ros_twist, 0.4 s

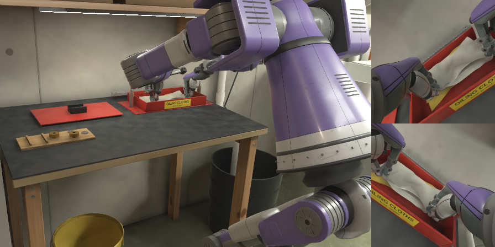R 660 -124 31, 11 1 -99, 99 8 11, 0, tips 15 41 125, 25 49 125, 3 48 125, -10 44 55. L 674 42 30, 12 -1 -99, -99 9 -13, 0, tips 15 -34 125, 22 -46 124, 7 -46 125, -10 -43 56. Base. Camera -539 724 433, 77 -54 -34, -55 -83 7

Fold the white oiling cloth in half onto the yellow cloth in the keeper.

right_twist: {linear: {x: 0.003, y: 0.001, z: 0.000}, angular: {x: 0.00, y: 0.02, z: 0.00}}
right_gripper: {position: 0.000}
right_thumb: {thumb_x: 0.000, thumb_y: 0.000, thumb_z: 0.000}
right_index: {index_x: 0.000, index_y: 0.000, index_z: 0.000}
right_middle: {middle_x: 0.000, middle_y: 0.000, middle_z: 0.000}
right_ring: {ring_x: 0.000, ring_y: 0.000, ring_z: 0.000}
left_twist: {linear: {x: 0.004, y: -0.001, z: 0.002}, angular: {x: 0.01, y: 0.00, z: 0.00}}
left_gripper: {position: 0.000}
left_thumb: {thumb_x: 0.000, thumb_y: 0.000, thumb_z: 0.000}
left_index: {index_x: 0.000, index_y: 0.000, index_z: 0.000}
left_middle: {middle_x: 0.002, middle_y: -0.002, middle_z: 0.001}
left_ring: {ring_x: 0.000, ring_y: 0.000, ring_z: 0.000}
cmd_vel: {linear: {x: 0.000, y: 0.000}, angular: {z: 0.000}}
